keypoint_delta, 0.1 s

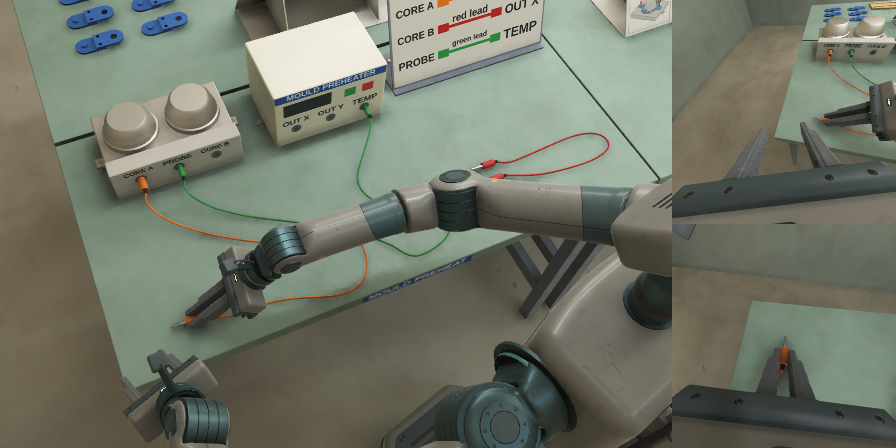R -239 1252 521, -69 68 -23, -32 -1 95, 15. L -282 1106 364, -48 70 52, 73 0 68, 60. Base. Camera 1270, 3 86 51, 100 -3 0

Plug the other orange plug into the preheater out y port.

R513462501487501535501501509 L500500500
